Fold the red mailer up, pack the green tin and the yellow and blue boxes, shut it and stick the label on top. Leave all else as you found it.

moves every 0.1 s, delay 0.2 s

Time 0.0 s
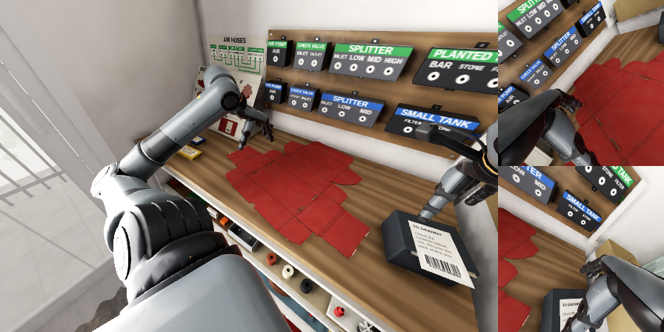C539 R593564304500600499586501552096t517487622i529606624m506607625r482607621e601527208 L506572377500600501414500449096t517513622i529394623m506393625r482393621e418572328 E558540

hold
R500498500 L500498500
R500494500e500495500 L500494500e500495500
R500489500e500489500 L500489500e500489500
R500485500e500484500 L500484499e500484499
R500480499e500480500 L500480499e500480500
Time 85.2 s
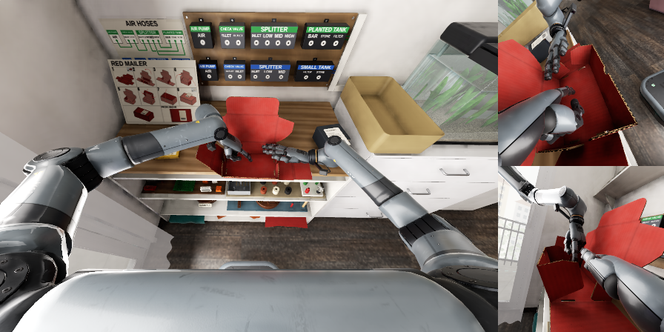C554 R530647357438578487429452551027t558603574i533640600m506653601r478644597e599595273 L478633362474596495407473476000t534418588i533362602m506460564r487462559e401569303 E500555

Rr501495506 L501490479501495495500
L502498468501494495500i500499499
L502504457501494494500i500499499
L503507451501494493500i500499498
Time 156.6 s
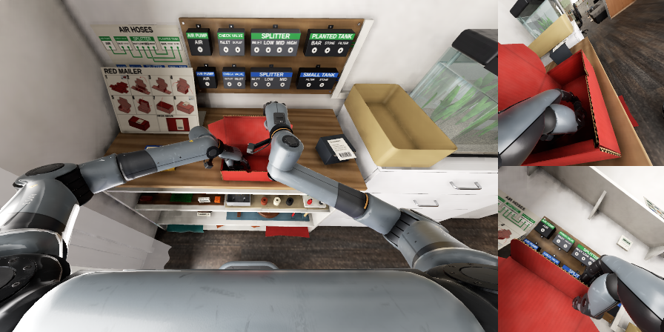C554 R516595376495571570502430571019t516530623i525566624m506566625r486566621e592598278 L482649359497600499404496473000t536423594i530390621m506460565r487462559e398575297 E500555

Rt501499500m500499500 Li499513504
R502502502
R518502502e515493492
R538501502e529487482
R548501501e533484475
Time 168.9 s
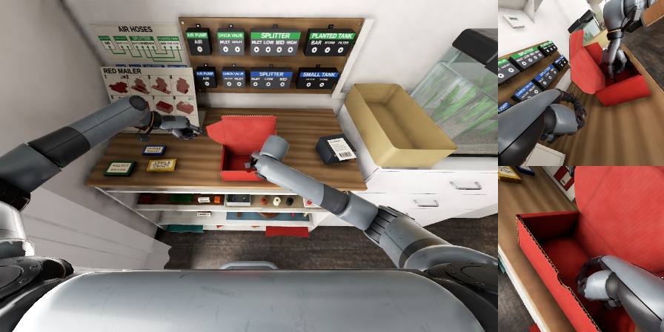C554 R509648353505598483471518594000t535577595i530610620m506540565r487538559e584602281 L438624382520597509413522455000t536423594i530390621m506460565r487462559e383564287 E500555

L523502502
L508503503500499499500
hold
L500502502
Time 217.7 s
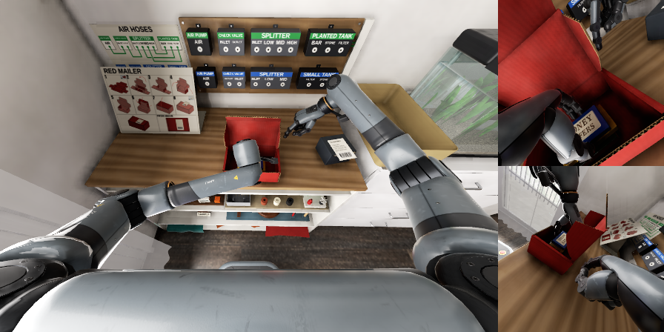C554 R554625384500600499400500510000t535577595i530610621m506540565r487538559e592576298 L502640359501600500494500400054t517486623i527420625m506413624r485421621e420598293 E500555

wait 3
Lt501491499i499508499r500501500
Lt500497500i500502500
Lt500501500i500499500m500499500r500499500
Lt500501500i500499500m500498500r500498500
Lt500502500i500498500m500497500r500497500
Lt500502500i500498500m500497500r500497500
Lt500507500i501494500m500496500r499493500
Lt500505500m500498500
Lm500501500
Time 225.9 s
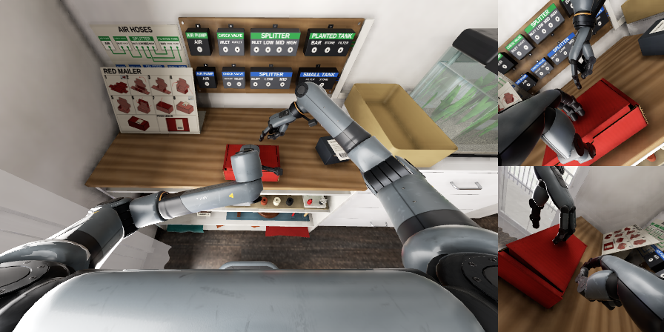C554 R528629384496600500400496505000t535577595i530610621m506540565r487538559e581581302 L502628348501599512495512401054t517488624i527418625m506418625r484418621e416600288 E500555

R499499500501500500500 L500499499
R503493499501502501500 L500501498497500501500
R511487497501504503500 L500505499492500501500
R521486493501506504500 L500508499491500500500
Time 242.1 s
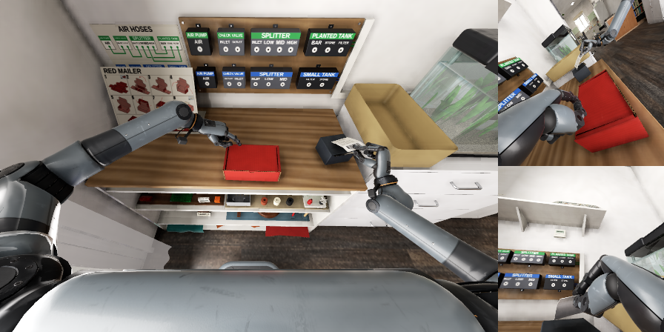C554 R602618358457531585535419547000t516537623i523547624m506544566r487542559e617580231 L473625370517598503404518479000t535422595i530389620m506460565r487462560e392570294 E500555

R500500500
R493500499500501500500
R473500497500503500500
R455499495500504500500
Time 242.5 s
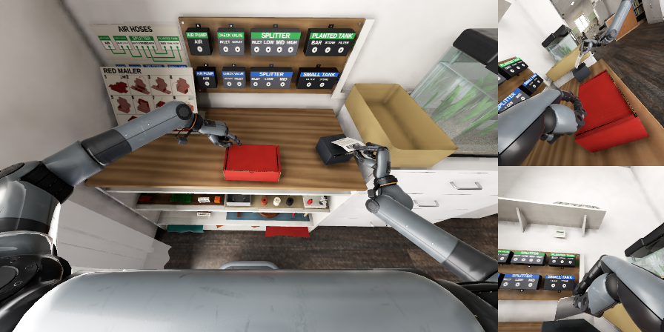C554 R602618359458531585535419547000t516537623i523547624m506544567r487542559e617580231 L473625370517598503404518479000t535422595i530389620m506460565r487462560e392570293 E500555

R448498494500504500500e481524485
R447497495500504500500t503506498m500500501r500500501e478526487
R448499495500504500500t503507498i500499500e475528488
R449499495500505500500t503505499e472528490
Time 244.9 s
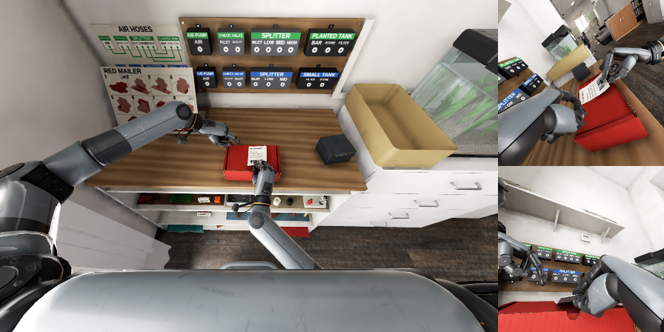C554 R507629350481531593546419536000t516538623i524547624m506544565r487542558e563619230 L473625370517598503404518479000t535422595i530389620m506460565r487462560e392570293 E500555

Rt503508498m500500499r500500499 L506501500
Rt503508498m500500499 L524506498
L539510497
L539512497
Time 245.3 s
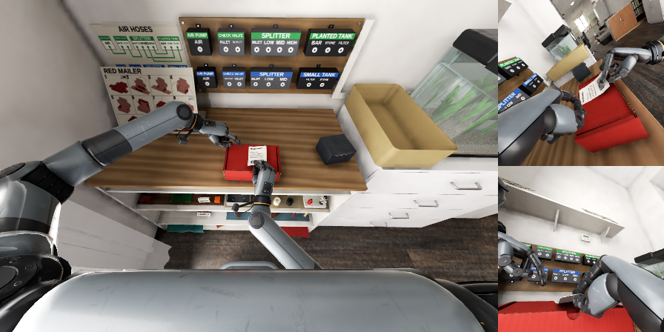C554 R507629350482531593546419536000t516538623i524548624m506545564r486543557e564619230 L475626370517598503404518479000t535422595i530389620m506460565r487462560e394571295 E500555

L529512498
R500500500 L514513498
L503514499501500500500
L497515499
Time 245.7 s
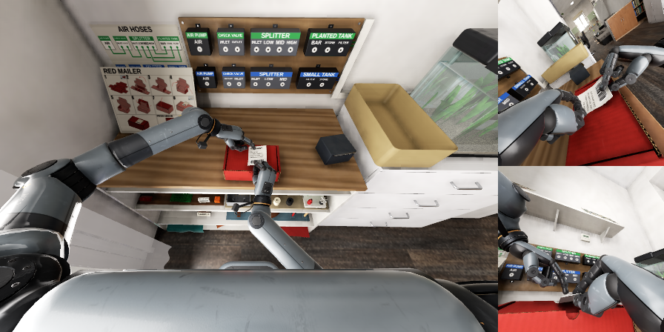C554 R507630349482531593547419536000t516538623i524548624m506545564r486542557e563619230 L490631368517598503404517479000t535422595i530389620m506460565r487462560e400575298 E500555

L496514499
Rt503507498 L496515498
Rt503505499i500498499 L496516498i499505503
Rt503506498i500497499m500500501r500500501 L497515499
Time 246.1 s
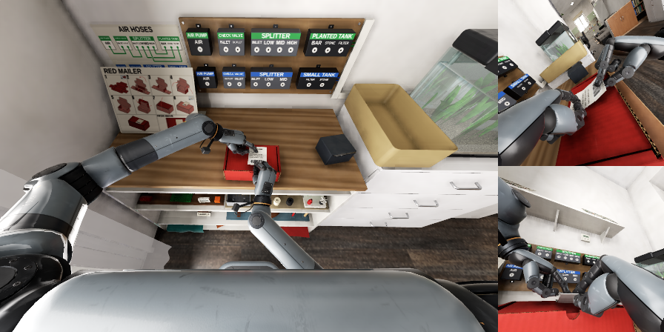C554 R507630350482531593546419536000t516538623i524548624m506545564r486542557e563619231 L489636369519598505404520479000t535422595i530384617m506460565r487462560e401578298 E500555

Li499510505
hold
Rt503507498i500495498 Li499512506
Rt502504499i500496499 Li499514506
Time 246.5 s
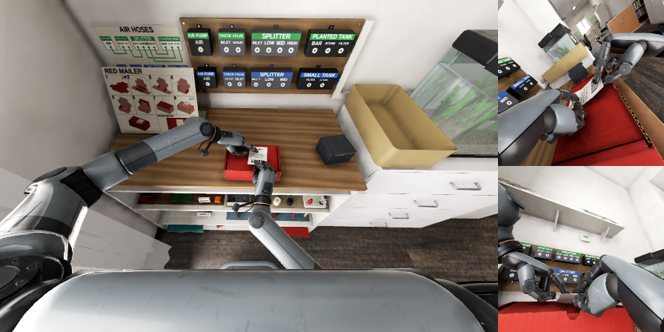C554 R507630350482531593546419536000t517538623i524549625m506545565r487542558e564619231 L489637369521598505405522480000t535422595i531380616m506460565r487462560e401579297 E500555

R501499501t500501500i500499500 Li498515507
Rt500499500i500501500 Li499514506
R501499500t500498500 L500512499i498514506
R500499499t500498500i500502501 L499512499i498516506
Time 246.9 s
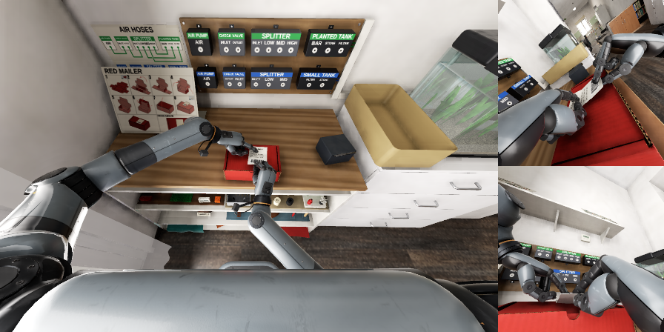C554 R507629350482531593546419536000t516538623i524550625m506545565r487542558e564619231 L489637369522597505405523480000t535422595i530381617m506460565r487462560e400579297 E500555

R500499496t500498500i500503501 Li498517506
R501499494t501493499i501509500m500499502r500499502 Li498518506
R501499491t502491499i501511500m500499505r500499505 Li498519506
R500499489t502491499m500499507r500498506 Li498522507
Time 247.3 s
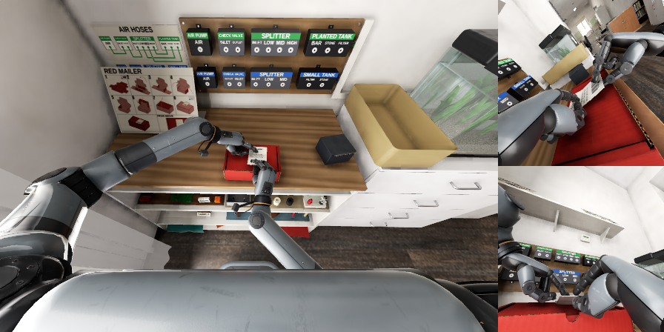C554 R507629349482531593546419536000t515532624i524553625m506545565r487542558e564618229 L489636368522597505405523480000t535422595i530383618m506460565r487462560e400579296 E500555

R500501488t502492500m500500506r500499505 Li498523507
R499502486t501493500i500501500m500500505r500499504e508498492 Li498523507
R500502485
R500503482 Li498520506
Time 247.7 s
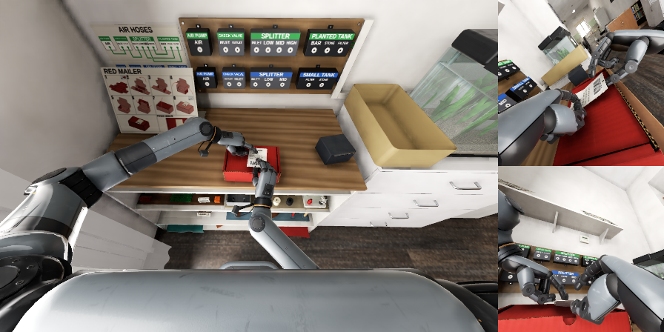C554 R508628347482530594547419535011t517526623i525563625m506544572r487540564e565618228 L489636368523597505405523481000t535422595i530386618m506460565r487462560e400579297 E500555

R500504479m500500501r500500501 Li498521506
R498507477
R496517475t499495500
R494527478t498493501 Li498522507
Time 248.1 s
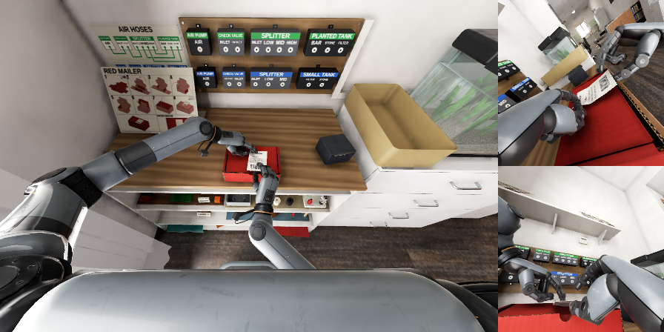C554 R508628340482530594547419535009t518527623i525562625m506544575r487540566e567617223 L490636368523597505405523481000t535422595i530387619m506460565r487462560e400579297 E500555

R495533485t495487503
R497535492t492477505 Li498523507
R499534499t491477507i500496499 Li498524507
R501535503t491479508i499489497m500500498r500500498
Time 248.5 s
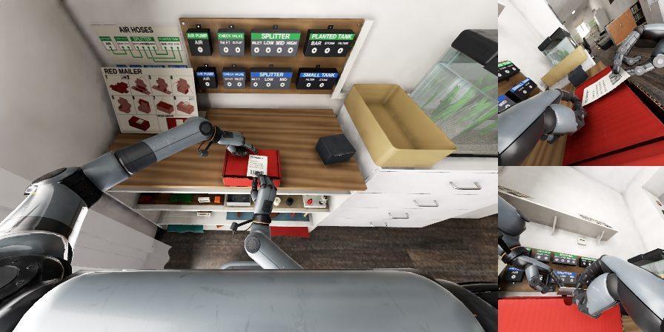C554 R506635336482527594548418533000t525550616i525565626m506544575r487540567e566617225 L490636368523597505405524482000t535422595i530387620m506460565r487462560e400579298 E500555

R502532507t490476510m500500497r500500497
R503529510t489472512i499486497
Rt489469513i499486497m500500497r500500497 Li498522506
Rr500501498
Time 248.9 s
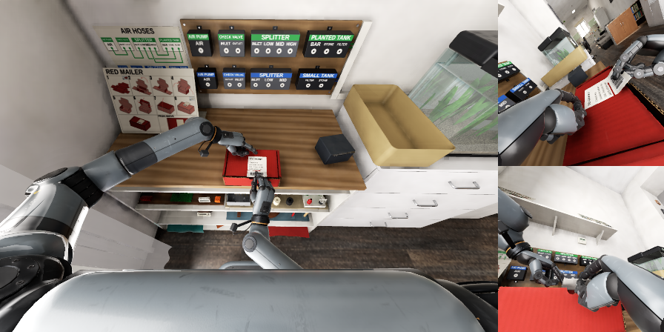C553 R505638338481527594548418533000t529562609i526573627m506544573r487540564e565618229 L490635369523597505405523481000t535422595i530388621m506460565r487462560e401579299 E500555

Rt488467515i499486498
Rr500500501 Li498522505
Rt488470515i498481496r500501500
R504522505t488469515i498482496m500500498r500500498 Li498523505
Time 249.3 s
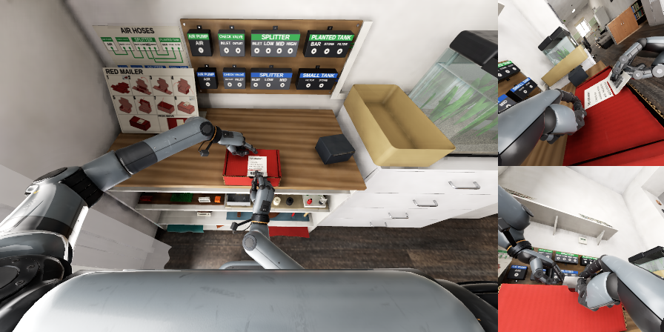C553 R505638339481527594547418533000t529563608i526574627m506544570r487541562e565618229 L490635369522597505405523481000t535422595i530388620m506460565r487462560e401579299 E500555

R504515505t488468515 Li498524505
R504508504i499483497e504498498 Li498525505
R503502504i499483497
R502498504m500500499
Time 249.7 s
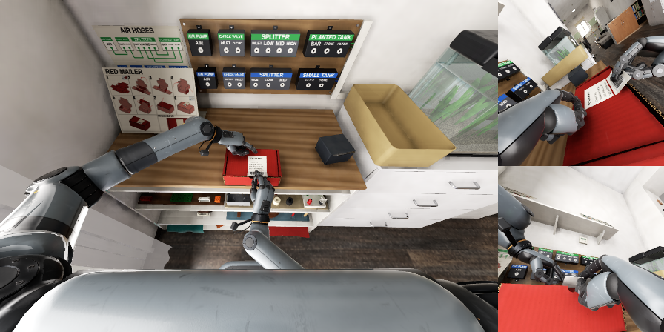C554 R505637338481529594547418534000t528559610i526570627m506544568r487541561e566618228 L490635369523597505405523481000t535422595i530389620m506460565r487462560e401579299 E500555

R501494504i499490497
R501492504t493478508i500495498m500501500 Li498524505
R500490505m500500502r500500501
R499489505t496487504i500504501m500500505r500500505
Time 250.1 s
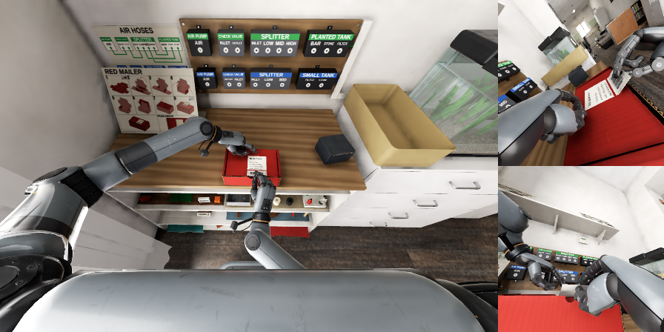C554 R506633337482530594547419535000t521546618i525559624m506544568r487541560e566617224 L490635369523597505405523481000t535422595i529390620m506460565r487462560e400579298 E500555

R499494504t498491503m500500506r500500506
Rt499493503m500500505r500500505
hold
hold
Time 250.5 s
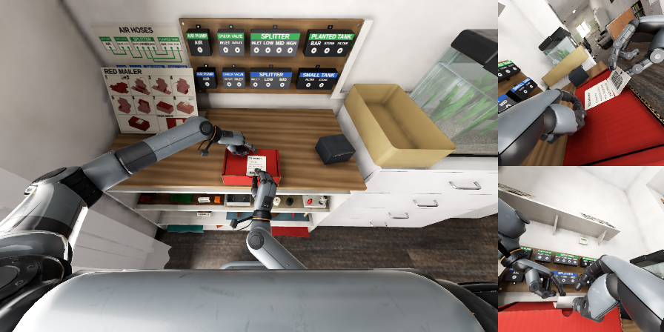C554 R506629337482531593546419536005t516531623i525562625m506544573r487541566e566616222 L490635369523597505405523481000t535422595i529391620m506460565r487462560e400579298 E500555

Rt501496501
R500502503 L500502503499500500500
Li498524506
hold
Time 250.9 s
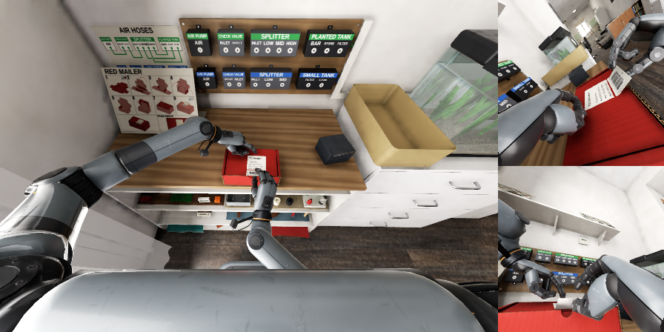C554 R506629337481531593546419536007t517530624i525562625m506544575r487541567e566616222 L490634368525597505405526481000t535422595i529397623m506460565r487462560e400579297 E500555

Rt500497500 Li499515502
Li499513502
R499502503 Li499511502
R498502504 L496509501i499509501
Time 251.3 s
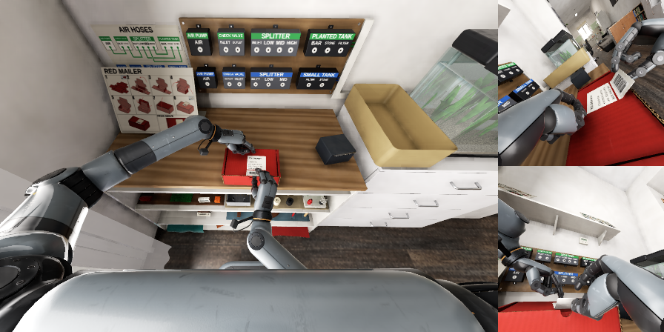C554 R506629337482531593546419536007t517530624i525562625m506544575r487541567e566616222 L491634368525597505405526481000t535422595i528403625m506460565r487462560e400579297 E500555

R497502505 Li499507501
R498502505 Li500505501
Rt500497500 Li500505501
Li500503501
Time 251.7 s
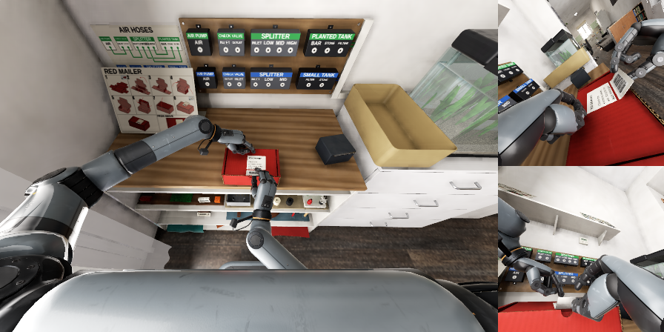C554 R505629338481531593546419536006t517530624i525562625m506544575r487541567e566617223 L490634369525597505405526481000t535422595i528402624m506460565r487462560e400579297 E500555

Li500502500
Rt499503500i499495500 Li500502500
R501503502500501501500 Li500501500
Ri499495500 Li500501500
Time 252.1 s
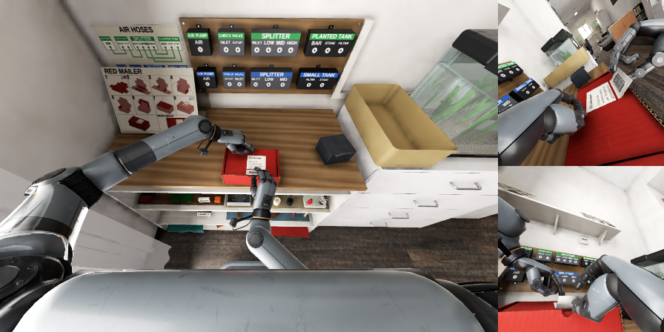C554 R505629338482531593547419536004t517532623i525560625m506544575r487541567e566617223 L490634369525597505405525481000t535422595i529398623m506460565r487462560e400579297 E500555

R500503502500500500500t499503501i499495500 L500506500i500499500
R500503502i500495500 Li500499500
R501503502t499503501i499494500 Li500498499
Rt500504500 Li500497499
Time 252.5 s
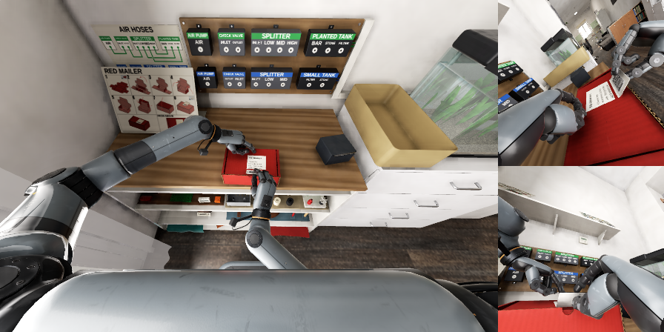C554 R506630338482531593547419536000t517537624i524554625m506544575r487541567e566617223 L490634369525597505405525481000t535422595i529397623m506460565r487462560e400579297 E500555

R501502502t500505500 Li501496499
Rt500502499i500495498 Li501496499
Rt500505498i499491497m500500498r500500498 Li501496499
Rt501509496i499487495m500500497r500500497 Li501496499
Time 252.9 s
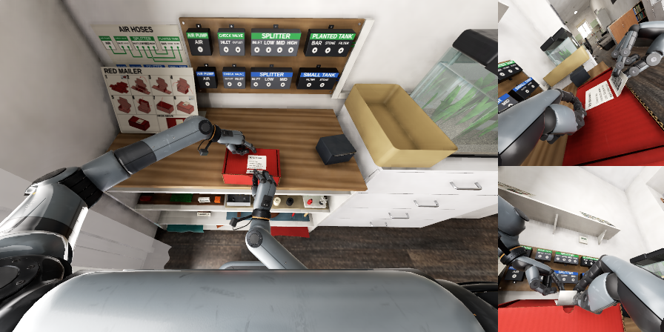C554 R506630338482531593547419536000t517539624i524553626m506544575r487541567e566617223 L490635368524597505405525480000t535422595i529392621m506460565r487462560e400579296 E500555

R500501501 L500503500
Rt501511496m500500497r500500497
Rt501507498i500493497m500500497r500500497
Rt501505499i500496499m500500497r500500497 Li500501500
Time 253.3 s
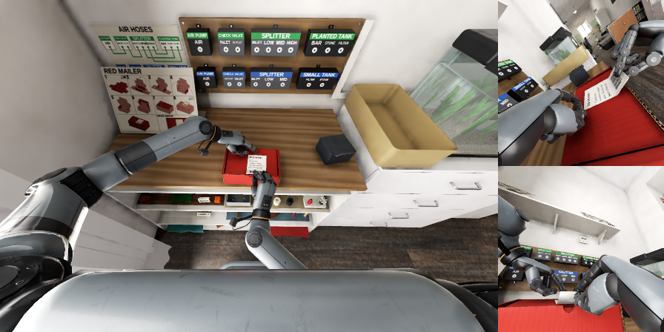C554 R506630338482531593547419536000t517540623i524550625m506544571r487541563e566617223 L490635368524597504405524480000t535422595i530387620m506460565r487462560e400579296 E500555

Rm500500497r500500497
Rt501504499m500500497r500501498 Li500502500
Ri500494498
Li500503501
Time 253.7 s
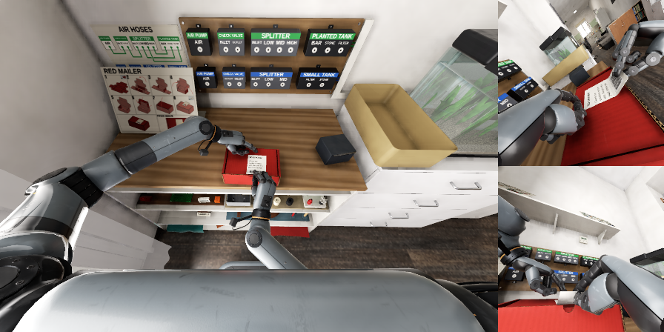C554 R506630338482531593547419536000t517540623i524551625m506544568r487541560e565617223 L490635368523597504405524480000t535422595i530388619m506460565r487462560e400579296 E500555

R500499501 Li500502501
R500495503t501506499
R500492504t501505498i500495498m500500501 Li500503501
R500491504 Li500504502
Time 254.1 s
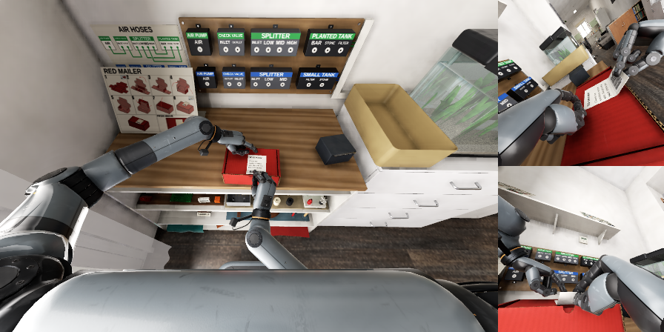C554 R505629338482531593547419536000t517539624i524550625m506544567r487542560e565617223 L490635368523597504405524480000t535422595i530388619m506460565r487462560e400579297 E500555

R500491503
R500491503t501505499
R500493502 Li500505502
R500496501t502507498i500494498m500500499
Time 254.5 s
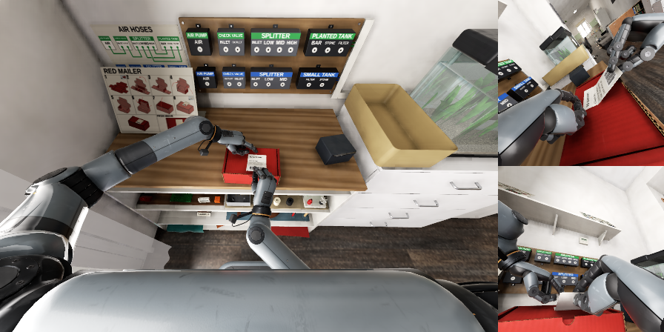C554 R506625340482531593547419536000t516539623i524550625m506544567r487542560e565617222 L490635368524597504405524480000t535422595i530388620m506460565r487462560e400579296 E500555

Rt502508498i500493498r500500499 Li500505502
Rt502509497i499492497m500501498r500501498 Li500505502
Rt502510497i499491496m500501498 Li500506502
Rt502512496i499491496m500501498r500501498 L499503499
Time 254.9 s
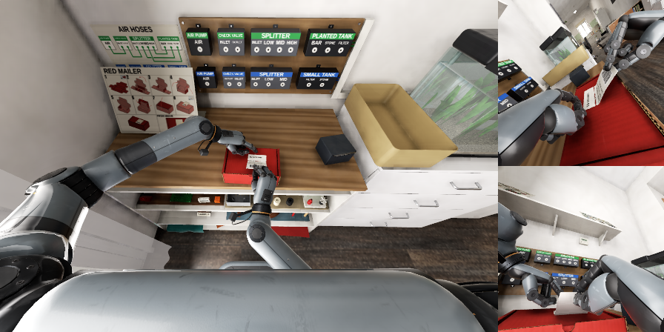C554 R506624340482531593547419536000t516539624i524549625m506544566r487542559e564617222 L490635368524597504405524480000t535422595i530389620m506460565r487462560e400579296 E500555

Rt503511496i500494497m500500498 L498505499
R500499500t503508497i500498499 L497507499500500501500
R500497501t503506498m500500501r500499501 L497509499i499507502
R500495501t503508498 L497509499i499508503
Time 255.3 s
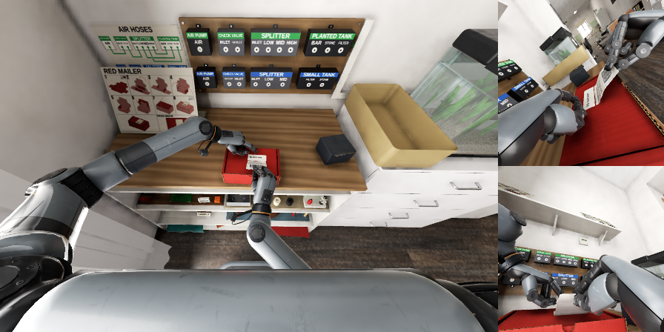C554 R506624340482531593547419536000t516538624i524548624m506545564r486543557e564617222 L490636368524597505405525480000t535422595i530387619m506460565r487462560e400579296 E500555

R500495501t503511497i500497499m500500501
R500495502t504512496i500496498 Li499509504
R500494502t504514496i500495498m500500499r500501499 Li499510504
R500494501t504514495i500493497 Li499511504
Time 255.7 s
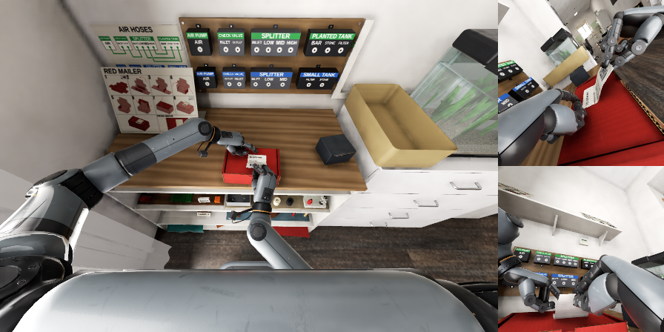C554 R506622341482531593547419536000t516538624i524548624m506545565r487542558e564617222 L489636368525597505405526481000t535422595i530386619m506460565r487462560e400580296 E500555

R500494501m500500499 Li499513505
R500495500t503510497i499496498m500500499 Li499513505
Rt503506498i500499499 Li499514505
Rt503505499m500500501r500499501
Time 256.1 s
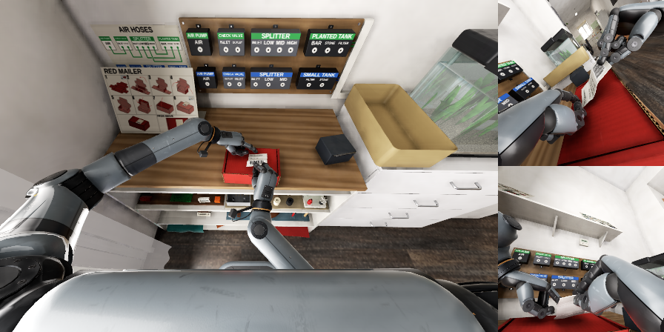C554 R506620342482531593547419536000t516539623i524548624m506545564r486543557e564617222 L489636369525597505405526480000t535422595i530387619m506460565r487462560e400580296 E500555

R500501502m500499502r500499502
Rt503507498m500499503 Li499514505
Rr500500502 Li499515505
hold
